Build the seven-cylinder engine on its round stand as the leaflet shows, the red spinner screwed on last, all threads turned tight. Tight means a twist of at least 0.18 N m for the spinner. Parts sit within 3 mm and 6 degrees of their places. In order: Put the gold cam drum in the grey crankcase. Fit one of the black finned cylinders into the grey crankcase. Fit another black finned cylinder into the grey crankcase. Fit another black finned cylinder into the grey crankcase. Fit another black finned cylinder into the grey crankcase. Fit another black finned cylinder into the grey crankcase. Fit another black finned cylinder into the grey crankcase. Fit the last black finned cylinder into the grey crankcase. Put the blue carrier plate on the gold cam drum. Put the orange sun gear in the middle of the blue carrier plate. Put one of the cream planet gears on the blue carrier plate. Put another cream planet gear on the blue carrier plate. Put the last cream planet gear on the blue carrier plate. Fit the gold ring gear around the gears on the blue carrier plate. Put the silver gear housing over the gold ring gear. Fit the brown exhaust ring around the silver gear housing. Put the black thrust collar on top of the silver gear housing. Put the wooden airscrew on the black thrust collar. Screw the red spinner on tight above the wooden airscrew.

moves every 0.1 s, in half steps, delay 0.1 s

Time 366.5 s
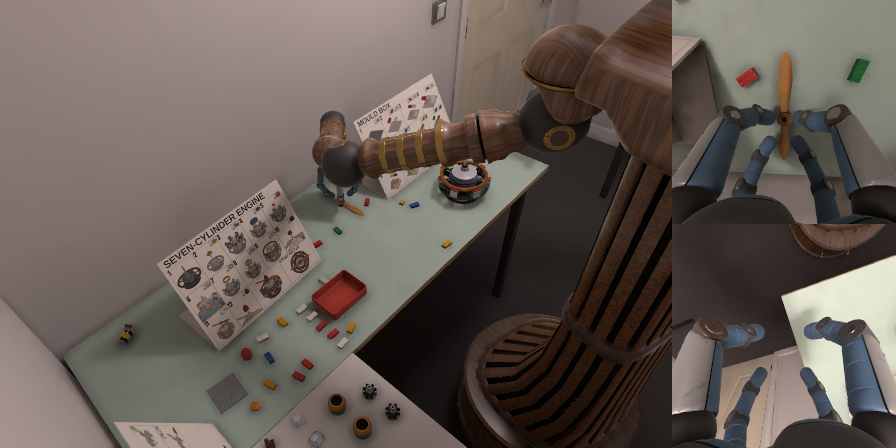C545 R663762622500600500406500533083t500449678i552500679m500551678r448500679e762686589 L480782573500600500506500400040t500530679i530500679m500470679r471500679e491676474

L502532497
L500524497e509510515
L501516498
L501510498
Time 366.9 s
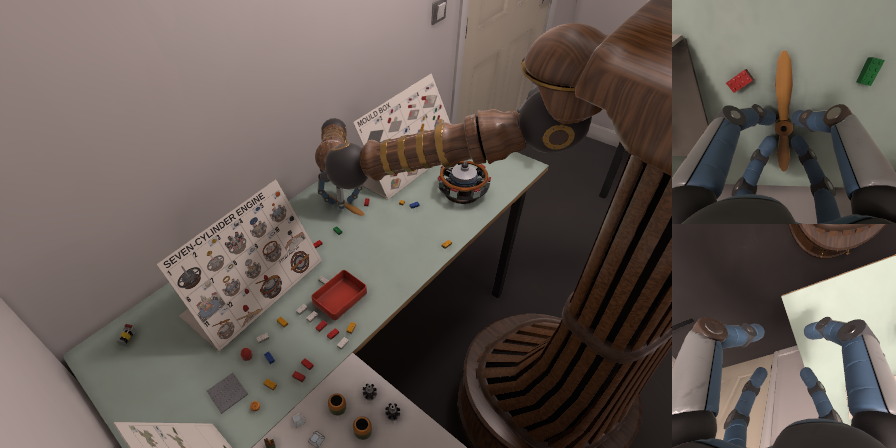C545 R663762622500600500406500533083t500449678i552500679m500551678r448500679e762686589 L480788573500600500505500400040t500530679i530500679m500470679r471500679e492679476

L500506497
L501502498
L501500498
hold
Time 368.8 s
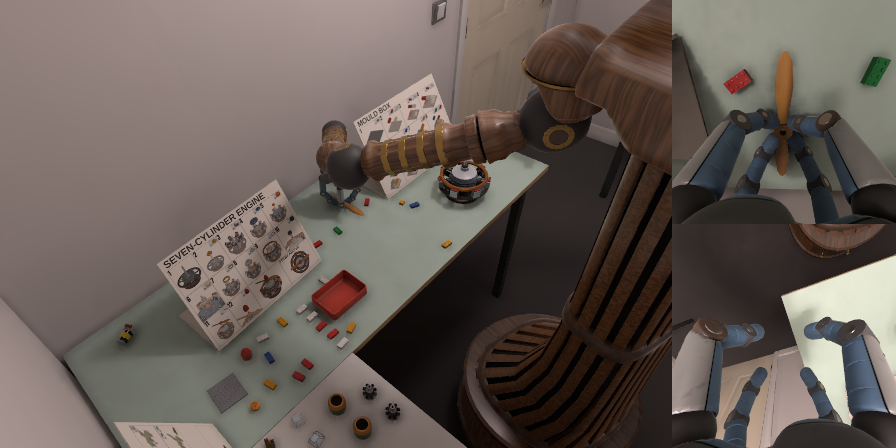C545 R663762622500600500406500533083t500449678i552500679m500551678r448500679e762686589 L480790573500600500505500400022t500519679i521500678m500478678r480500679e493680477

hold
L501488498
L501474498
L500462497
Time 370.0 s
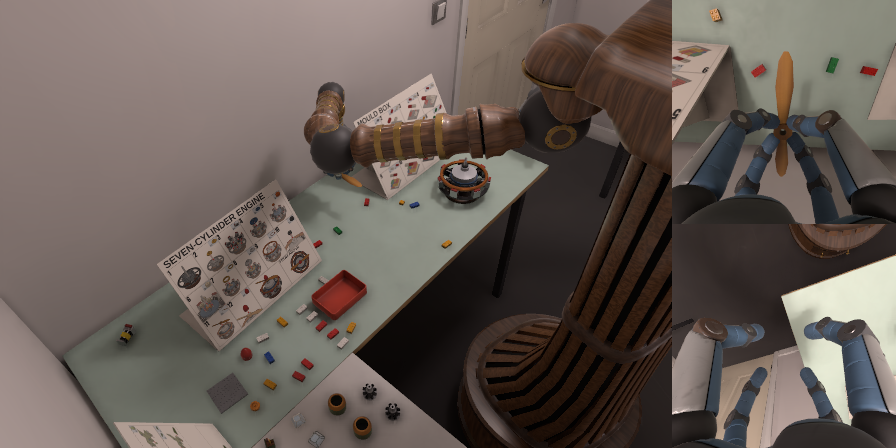C545 R663762622500600500406500533083t500449678i552500679m500551678r448500679e762686589 L480753573499600500505500400022t500519679i522500678m501478678r480500678e486660470

L510388500500508497500e493444502
L538402500498516499500e497452508
L573416501498526499500e499456512
L602438503498534499500e502470520
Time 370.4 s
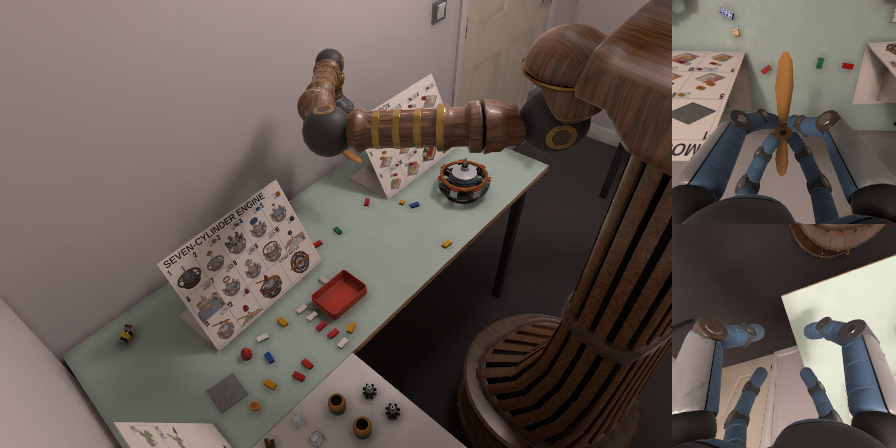C545 R663762622500600500406500533083t500449678i552500679m500551678r448500679e762686589 L484729573499600501498501400022t500519679i522500678m500478678r480500678e483647468

L619458504498538499500e505482527
L626474505500544500500e507490536
L629490504498548499500e509500543
L629492507498550499500e512496550
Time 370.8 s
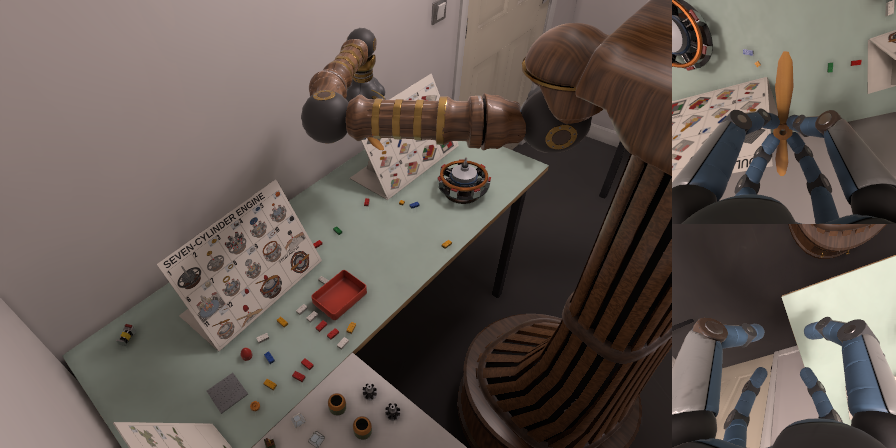C545 R664763622500600500406500533083t500449678i552500679m500551678r448500679e762686589 L508719574499600501470500405022t500519679i522500678m500478678r480500678e484642472

L630498506498552499500e516502558
L629500504500552497500e519502563
L629504504500552497500i488500494m499511495r511501495
L627508503500552500500
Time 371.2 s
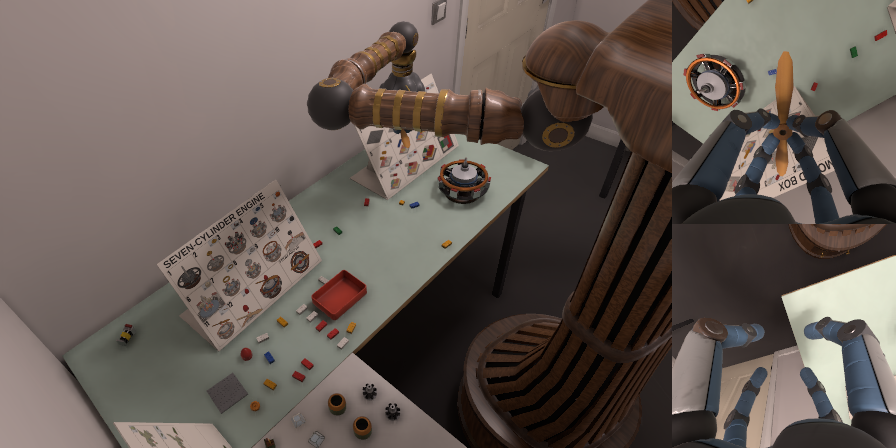C545 R663763622500600500406500533083t500449678i552500679m500551678r448500679e762686589 L540719575499600500432500427022t500519679i522500678m500478678r480500678e488641487

L627514503500552500500e532514576
L624526504500548497500e540514582
L619538504500546497500
L606554502501542498500
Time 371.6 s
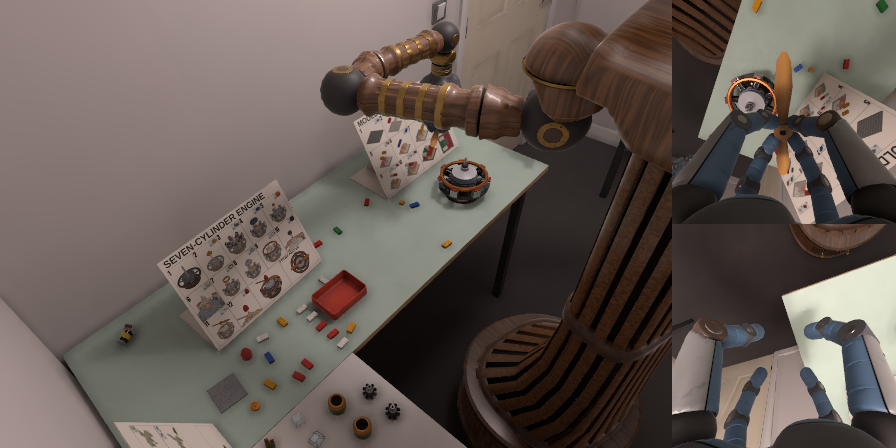C545 R664762622500600500406500533083t500449678i552500679m500551678r448500679e762686589 L564722577499600500411499454022t500519679i521499678m500478678r480500679e494643500

L588562501501534498500
L562570498501526498500e533542542
L540570498501522498500e526538528
L520564498501516498500e518532516
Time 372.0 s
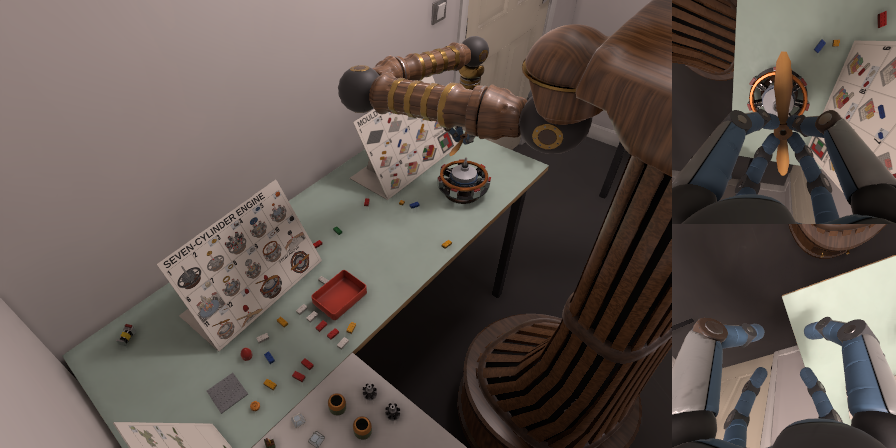C545 R664763622500600500406500533083t500449678i552500679m500551678r448500679e762686589 L584736578499600500402499479022t500519679i521499678m500478678r480500679e503651514

L507554498501510498500e511532506
L500536497
L500522497
L500512497502500501500
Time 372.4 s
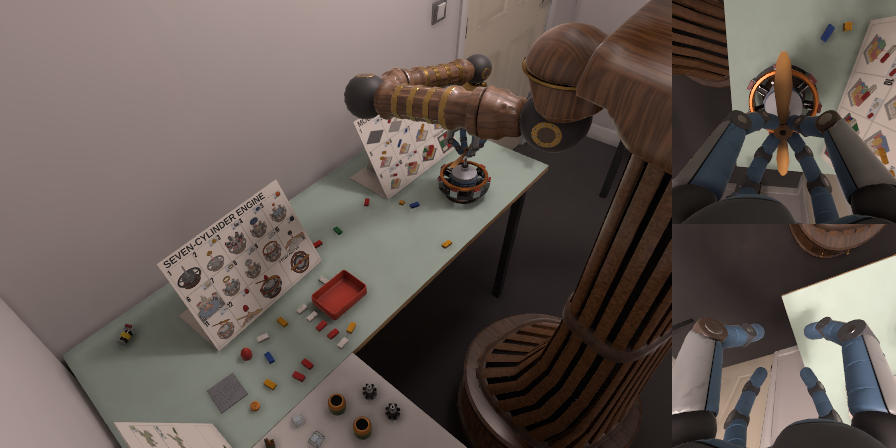C545 R664763622500600500406500533083t500449678i552500679m500551678r448500679e762686589 L587748578500600500401500488022t500519679i521499678m500478678r480500679e506657516

L500506497i489502495r512500494
hold
hold
hold
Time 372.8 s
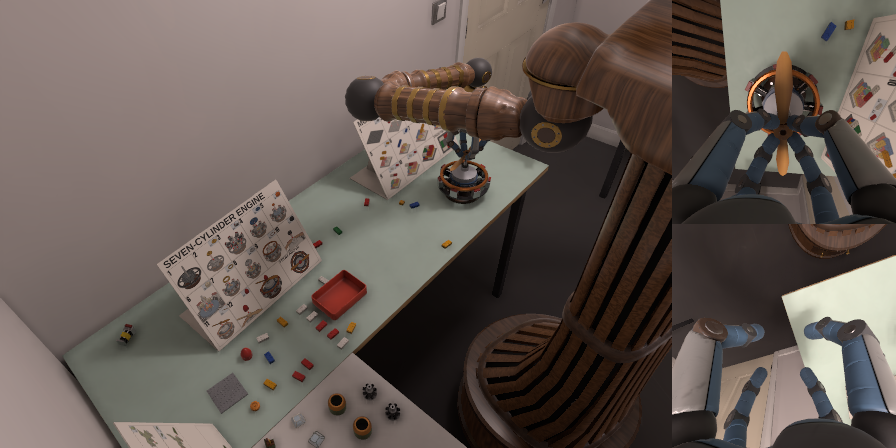C545 R664763622500600500406500533083t500449678i552500679m500551678r448500679e762686589 L587750578499600501401499488022t500519679i521500679m500478678r480500679e506659516

hold
hold
L498498496
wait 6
L498504499497502498500
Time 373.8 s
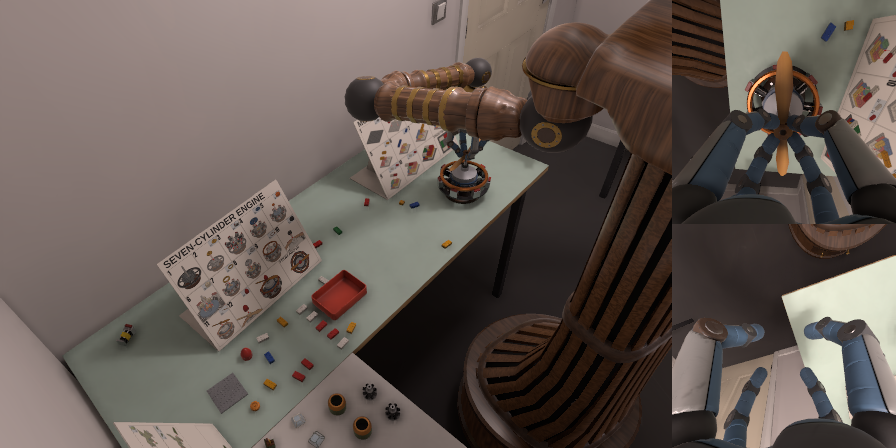C545 R664763622500600500406500533083t500449678i552500679m500551678r448500679e762686589 L587750578499600501401499488022t500519679i521500679m500478678r480500679e506658515

L499508502494502498500
L500508500
L501506498
L500508497
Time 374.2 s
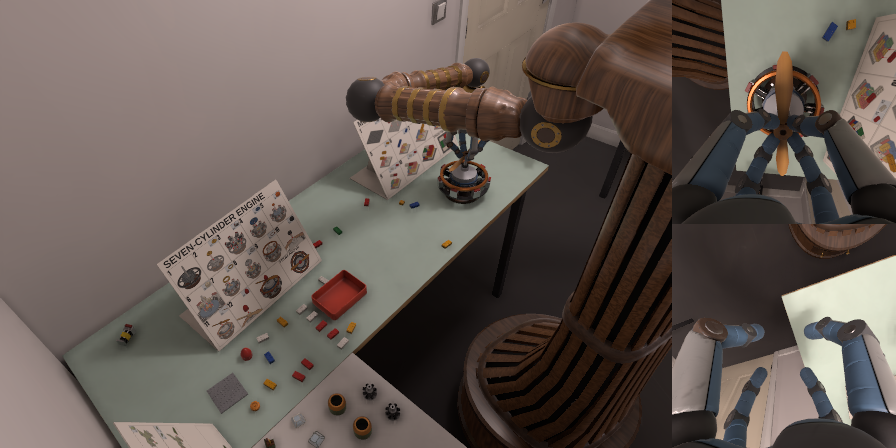C545 R664763622500600500406500533083t500449678i552500679m500551678r448500679e762686589 L587751578500600498401500489022t500519679i521500679m500478678r480500679e507660516

L498510496
L500512497
L500516497
L500518497
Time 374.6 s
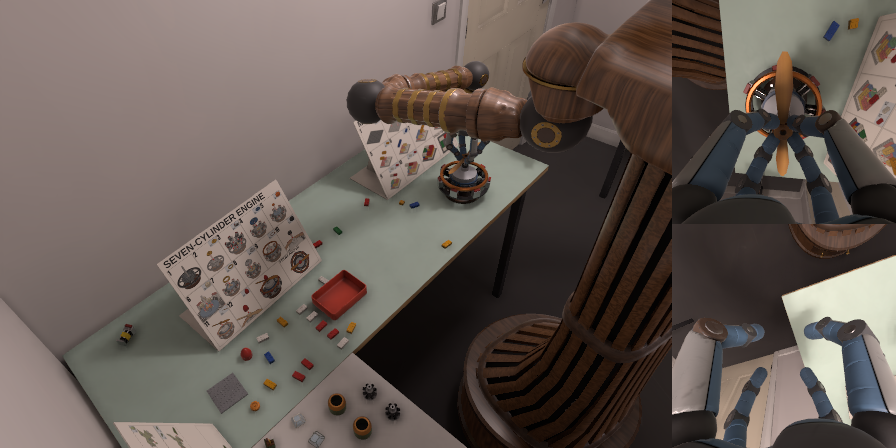C545 R664763622500600500406500533083t500449678i552500679m500551678r448500679e762686589 L587754578500600498401500489022t500519679i521500679m500478678r480500679e507661516

L500518497
L500516497
L500510497
L500504497
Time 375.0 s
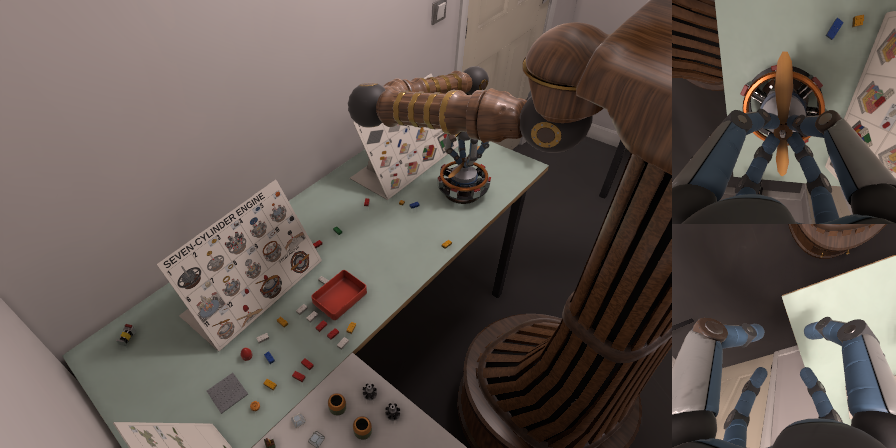C545 R664763622500600500406500533083t500449678i552500679m500551678r448500679e762686589 L587758578500600498401500489022t500519679i521500679m500478678r480500679e508664516

hold
L500500497
hold
hold
hold
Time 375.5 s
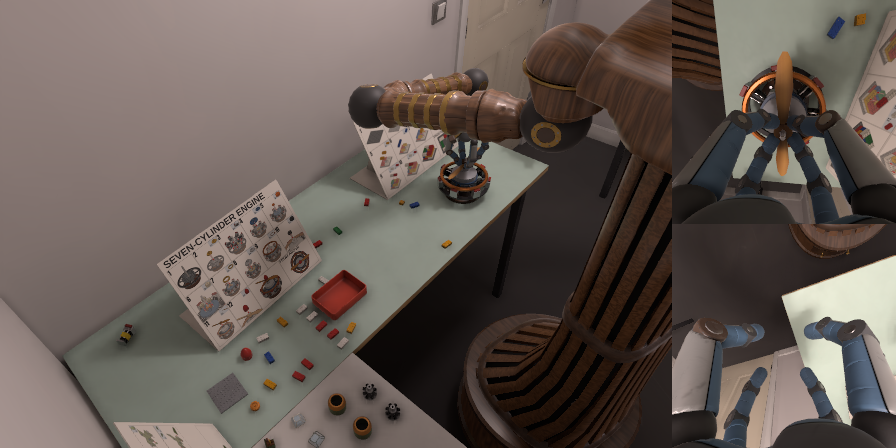C545 R664763622500600500406500533083t500449678i552500679m500551678r448500679e762686589 L587759578500600498401500489022t500519679i521500679m500478678r480500679e508664516

Lt500496498i494501497m500506497r506500497
Lt500499500i499500500m500501500r501500500
Lt500501500i501500500m500499500r499500500
Lt500502500i502500500m500498500r498500500
Lt500502499i502500499m500498499r498500499
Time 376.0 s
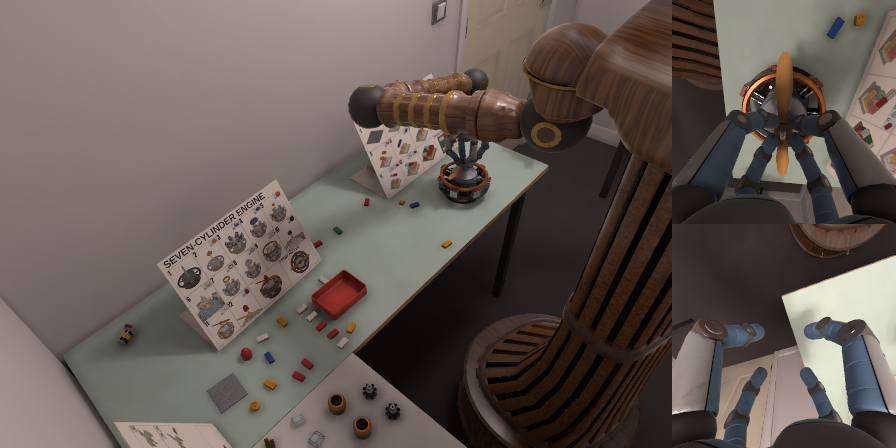C545 R664763622500600500406500533083t500449678i552500679m500551678r448500679e762686589 L587759578500600498401500489026t500521679i523500679m500476679r478500679e508664516

Lt500503500i503500500m500497500r497500500
Lt500507500i506500500m500494500r494500500
Li504500500m500495500
Li503500500m500498500
hold
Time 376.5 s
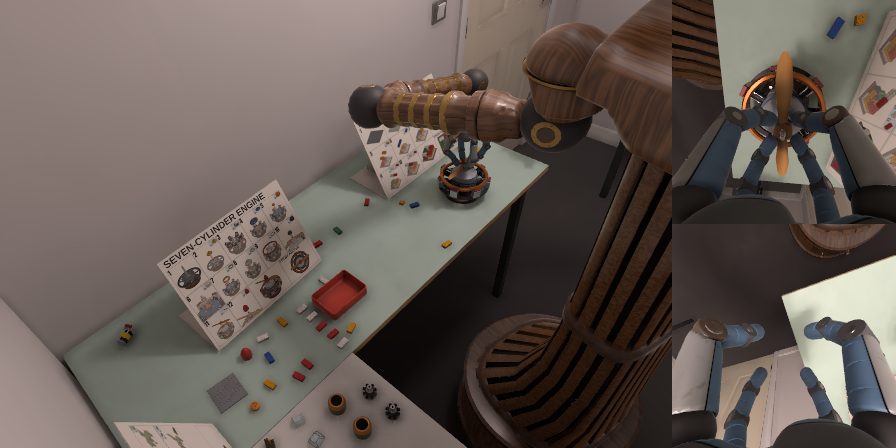C545 R664763622500600500406500533083t500449678i552500679m500551678r448500679e762686589 L587759578500600498401500489038t500528679i528500679m500471678r473500679e508664516

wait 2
L500480497t500502500i502500500m500498500r498500500e499484504
L498460496
L498442496500498500500r498500500
L492430491500494500500
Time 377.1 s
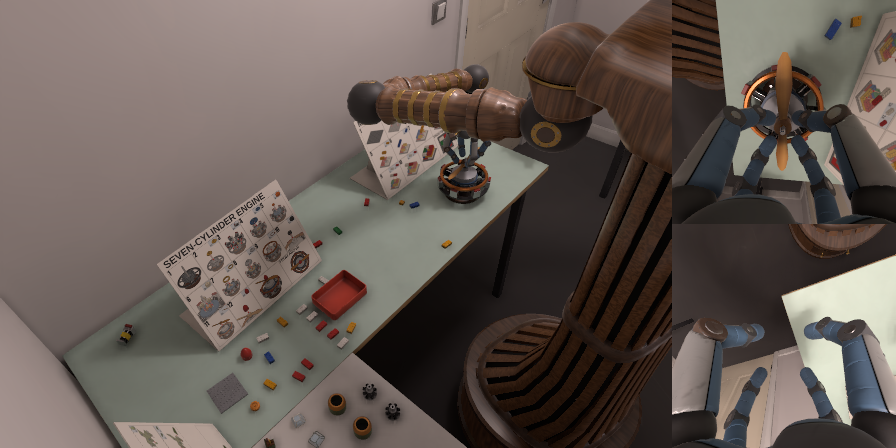C545 R664763622500600500406500533083t500449678i552500679m500551678r448500679e762686589 L587755578500600498401500489040t500530679i530500679m500470678r471500679e507661516

L471420475500486500500e471458472
L452420455500480500500e455456447
L431434436498474499500e443464420
L415452423498470499500e439474399
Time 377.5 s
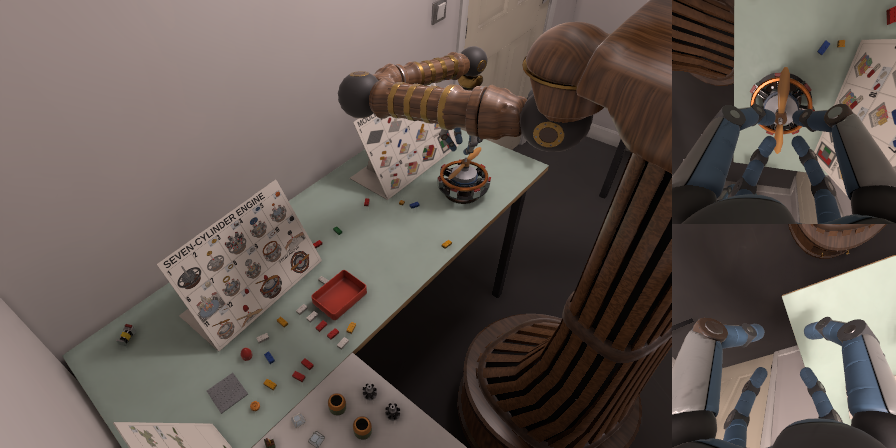C545 R664763622500600500406500533083t500449678i552500679m500551678r448500679e762686589 L579736572500600499403500477042t500531679i530500679m500469679r470500679e497650504

L407470417498466499500e444480387
L407480414497464500500e452484383
L407490414497462500500e458488375
L407496414499458502500
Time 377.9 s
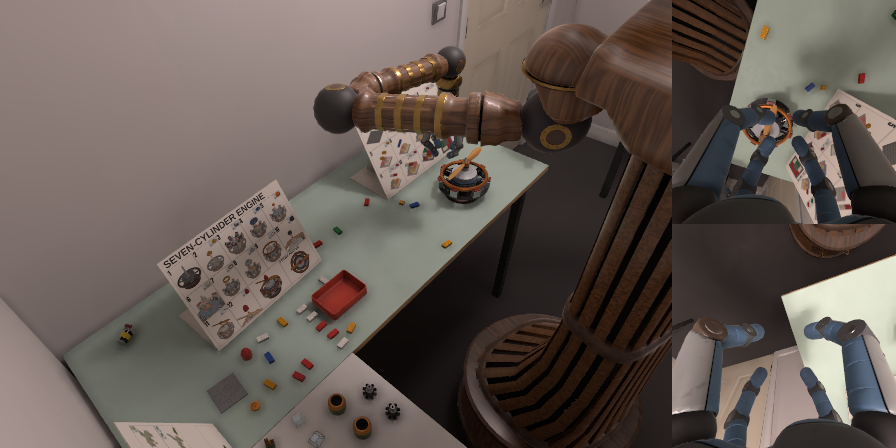C545 R663762622500600500406500533083t500449678i552500679m500551678r448500679e762686589 L560730554501600499412501453042t500531679i530500679m500469679r470500679e485646477

L407498414499456502500
L407500414498456499500e485494364
L407500414498454499500
L407500414499454502500
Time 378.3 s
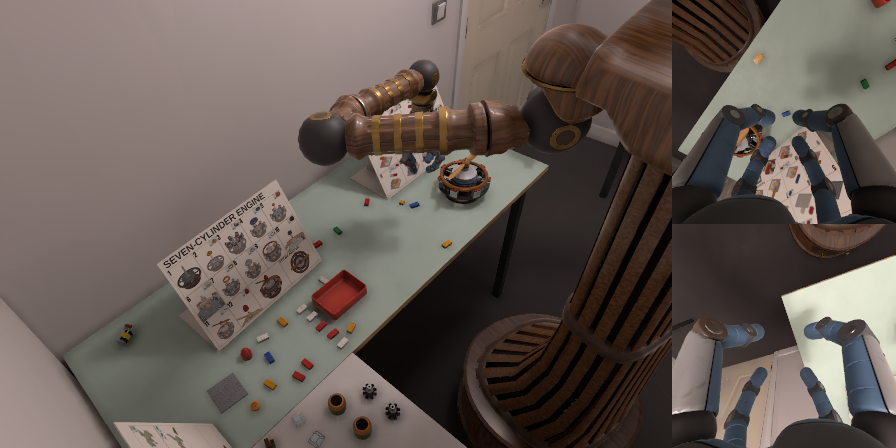C545 R664763622500600500406500533083t500449678i552500679m500551678r448500679e762686589 L542730538502600500429501429042t500531679i530500679m500469679r470500679e482646453

L409500416499452502500
L409500416499450502500e521490379
L407500417499450502500e527488384
L409498418499450502500e532490391
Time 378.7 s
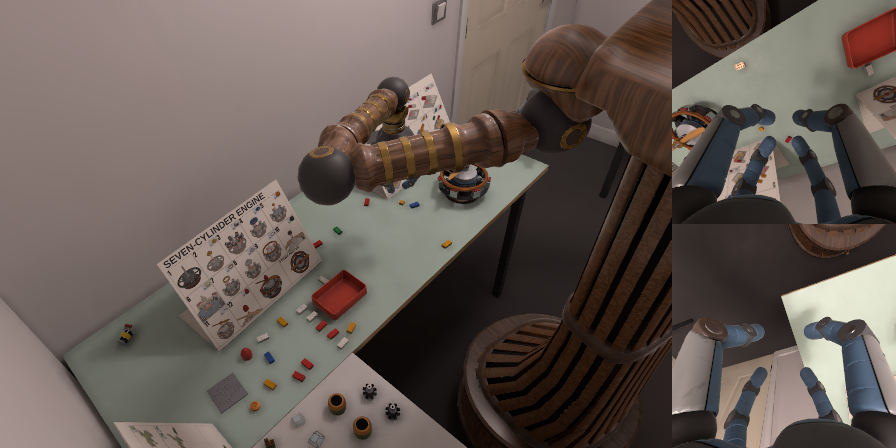C545 R663762622500600500406500533083t500449678i552500679m500551678r448500679e762686589 L521730520502600500460501408042t500531679i530500679m500469679r470500679e484645423

L410498417499448502500e537494402
L409500416499448502500e540496407
L409498418499448502500e540492417
L409498418499448502500e539492431
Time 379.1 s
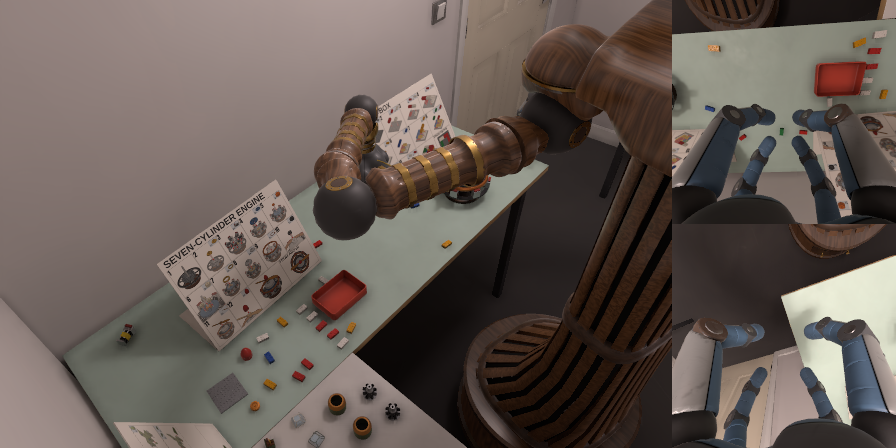C545 R663763622500600500406500533083t500449678i552500679m500551678r448500679e762686589 L500730501502600500499500400042t500531679i530500679m500469679r470500679e493643398

L410500417499448502500e539500437
L409502416499448502500e536502447
L410504417499448502500e532502456
L410504417499450502500e527502465
